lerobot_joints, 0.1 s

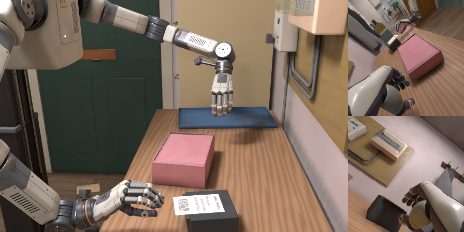R joints 5 58 -71 81 -102 -78 161, 437 -367 847, 92 10 -38, 38 4 93, 26, tips 15 26 125, 21 68 126, 4 68 126, -12 68 121, -27 70 109. L joints 65 36 -80 63 112 -66 -81, 589 175 902, 0 -1 -100, 11 99 -1, 30, tips 15 -24 124, 21 -69 125, 4 -70 125, -12 -70 121, -27 -72 110. Torso joints 796. Base. Camera 569 -1084 1331, -11 94 -34, 99 10 -2
{"right_j1.pos": 4.9, "right_j2.pos": 58.2, "right_j3.pos": -70.9, "right_j4.pos": 81.4, "right_j5.pos": -102.5, "right_j6.pos": -78.3, "right_j7.pos": 160.9, "right_grip.pos": 27, "right_thumb_x.pos": 14.9, "right_thumb_y.pos": 26.5, "right_thumb_z.pos": 124.6, "right_index_x.pos": 20.8, "right_index_y.pos": 67.7, "right_index_z.pos": 125.8, "right_middle_x.pos": 4.1, "right_middle_y.pos": 67.6, "right_middle_z.pos": 125.5, "right_ring_x.pos": -12.3, "right_ring_y.pos": 68.0, "right_ring_z.pos": 121.2, "right_little_x.pos": -27.1, "right_little_y.pos": 70.4, "right_little_z.pos": 109.4, "left_j1.pos": 65.0, "left_j2.pos": 35.6, "left_j3.pos": -80.4, "left_j4.pos": 63.5, "left_j5.pos": 112.1, "left_j6.pos": -66.0, "left_j7.pos": -81.2, "left_grip.pos": 32, "left_thumb_x.pos": 15.3, "left_thumb_y.pos": -24.2, "left_thumb_z.pos": 124.0, "left_index_x.pos": 21.1, "left_index_y.pos": -69.3, "left_index_z.pos": 125.3, "left_middle_x.pos": 4.1, "left_middle_y.pos": -69.6, "left_middle_z.pos": 125.2, "left_ring_x.pos": -12.3, "left_ring_y.pos": -69.8, "left_ring_z.pos": 121.5, "left_little_x.pos": -27.0, "left_little_y.pos": -72.2, "left_little_z.pos": 109.6, "t1.pos": 795.8, "forward.pos": 0.0, "left.pos": 0.0, "turn_left.pos": 0.0}

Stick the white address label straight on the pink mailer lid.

{"right_j1.pos": 5.5, "right_j2.pos": 57.6, "right_j3.pos": -70.8, "right_j4.pos": 80.8, "right_j5.pos": -102.5, "right_j6.pos": -77.7, "right_j7.pos": 161.0, "right_grip.pos": 27, "right_thumb_x.pos": 14.9, "right_thumb_y.pos": 26.6, "right_thumb_z.pos": 124.8, "right_index_x.pos": 20.7, "right_index_y.pos": 67.0, "right_index_z.pos": 125.2, "right_middle_x.pos": 4.1, "right_middle_y.pos": 67.9, "right_middle_z.pos": 125.6, "right_ring_x.pos": -12.3, "right_ring_y.pos": 68.0, "right_ring_z.pos": 121.2, "right_little_x.pos": -27.0, "right_little_y.pos": 70.2, "right_little_z.pos": 109.4, "left_j1.pos": 65.2, "left_j2.pos": 35.7, "left_j3.pos": -80.7, "left_j4.pos": 63.9, "left_j5.pos": 111.5, "left_j6.pos": -65.8, "left_j7.pos": -80.9, "left_grip.pos": 32, "left_thumb_x.pos": 15.3, "left_thumb_y.pos": -24.8, "left_thumb_z.pos": 124.2, "left_index_x.pos": 21.1, "left_index_y.pos": -69.4, "left_index_z.pos": 125.3, "left_middle_x.pos": 4.1, "left_middle_y.pos": -69.1, "left_middle_z.pos": 125.3, "left_ring_x.pos": -12.3, "left_ring_y.pos": -69.8, "left_ring_z.pos": 121.5, "left_little_x.pos": -27.1, "left_little_y.pos": -72.1, "left_little_z.pos": 109.6, "t1.pos": 795.8, "forward.pos": -0.1, "left.pos": -0.1, "turn_left.pos": 0.0}
